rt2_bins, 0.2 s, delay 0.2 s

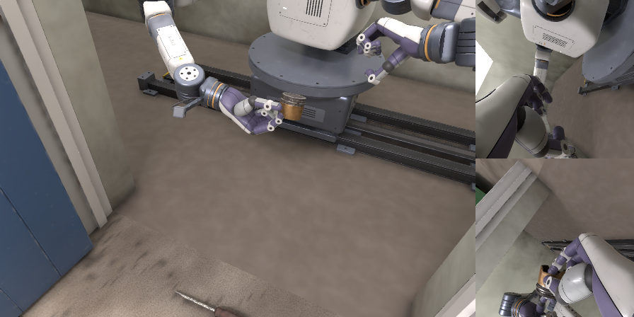R 506 176 361, -22 86 46, -12 45 -89, 0, tips 18 35 122, 17 52 122, 6 45 63, -10 43 56, -22 41 51. L 352 262 432, 18 -63 -76, 62 67 -41, 26, tips 16 -19 106, 16 -75 107, 7 -43 74, -10 -40 66, -21 -39 59. Base. Camera 1010 461 746, -58 -46 -67, -62 78 1

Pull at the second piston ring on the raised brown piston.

0 131 126 118 103 116 138 255 128 128 128 128 128 128 128 128 128 128 128 128 128 128 128 128 128 128 128 128 128 187 128 128 128 128 128 128 128 128 128 128 128 128 128 128 128 128 128 128
